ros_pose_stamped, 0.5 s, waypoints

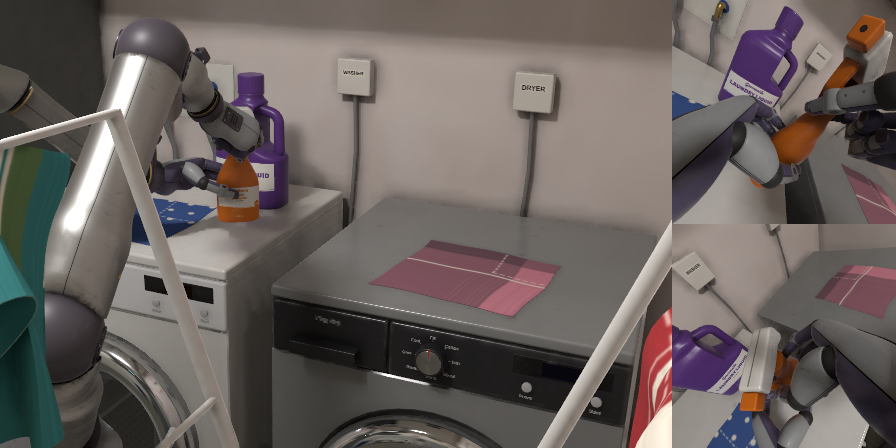R 686 -2 185, 54 56 -63, 47 -82 -32, 8, tips 13 31 135, 25 79 138, 6 32 85, -11 28 75. L 694 -3 101, 34 -87 -35, -93 -36 -1, 47, tips 17 -21 137, 26 -85 138, 5 -83 138, -14 -80 133. Camera -609 -902 574, 84 44 -33, 47 -88 2
right_pose: {position: {x: 0.6859, y: -0.0022, z: 0.1850}, orientation: {x: -0.887, y: -0.169, z: -0.350, w: 0.249}}
right_gripper: {position: 0.0081}
right_thumb: {thumb_x: 0.0129, thumb_y: 0.0308, thumb_z: 0.1345}
right_index: {index_x: 0.0250, index_y: 0.0790, index_z: 0.1376}
right_middle: {middle_x: 0.0055, middle_y: 0.0318, middle_z: 0.0854}
right_ring: {ring_x: -0.0109, ring_y: 0.0279, ring_z: 0.0749}
left_pose: {position: {x: 0.6935, y: -0.0025, z: 0.1014}, orientation: {x: 0.676, y: -0.466, z: 0.474, w: 0.318}}
left_gripper: {position: 0.0468}
left_thumb: {thumb_x: 0.0170, thumb_y: -0.0206, thumb_z: 0.1368}
left_index: {index_x: 0.0255, index_y: -0.0845, index_z: 0.1376}
left_middle: {middle_x: 0.0055, middle_y: -0.0833, middle_z: 0.1377}
left_ring: {ring_x: -0.0144, ring_y: -0.0801, ring_z: 0.1333}

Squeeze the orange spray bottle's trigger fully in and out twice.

right_pose: {position: {x: 0.6840, y: -0.0003, z: 0.1859}, orientation: {x: -0.886, y: -0.170, z: -0.347, w: 0.256}}
right_gripper: {position: 0.0059}
right_thumb: {thumb_x: 0.0128, thumb_y: 0.0265, thumb_z: 0.1344}
right_index: {index_x: 0.0257, index_y: 0.0828, index_z: 0.1373}
right_middle: {middle_x: 0.0055, middle_y: 0.0320, middle_z: 0.0892}
right_ring: {ring_x: -0.0109, ring_y: 0.0290, ring_z: 0.0787}
left_pose: {position: {x: 0.6934, y: -0.0039, z: 0.1011}, orientation: {x: 0.675, y: -0.466, z: 0.472, w: 0.322}}
left_gripper: {position: 0.0319}
left_thumb: {thumb_x: 0.0213, thumb_y: -0.0589, thumb_z: 0.1248}
left_index: {index_x: 0.0236, index_y: -0.0631, index_z: 0.1328}
left_middle: {middle_x: 0.0055, middle_y: -0.0679, middle_z: 0.1329}
left_ring: {ring_x: -0.0136, ring_y: -0.0746, ring_z: 0.1319}
